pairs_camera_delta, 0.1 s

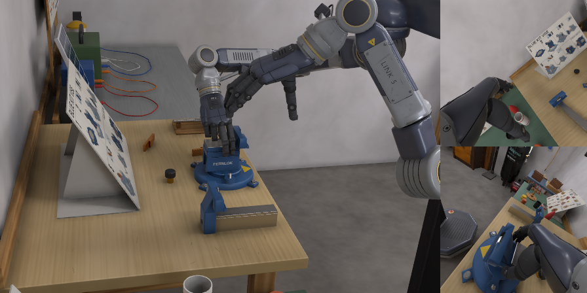R 14 -4 1434, 11 89 44, 21 42 -89, 62, tips 15 8 125, 24 85 126, 6 85 126, -10 43 56, -22 42 51. L 76 -66 977, -15 85 51, 99 12 9, 96, tips 15 12 123, 21 -106 124, 4 -106 125, -13 -107 122, -28 -104 102. Base. Camera 692, 4 -91 -42

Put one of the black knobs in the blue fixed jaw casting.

R: position x=+2 y=-24 z=-12 rotation rx=+0.0 ry=+0.0 rz=-0.1 grip=+15 thumb thumb_x=+0 thumb_y=-8 thumb_z=+0 index index_x=+0 index_y=+6 index_z=+0 middle middle_x=+0 middle_y=+6 middle_z=+0 ring ring_x=+0 ring_y=-2 ring_z=+4 little little_x=+0 little_y=-2 little_z=+4 | L: position x=+0 y=+0 z=+0 | base forward=+0 left=+0 turn_left=+0.0
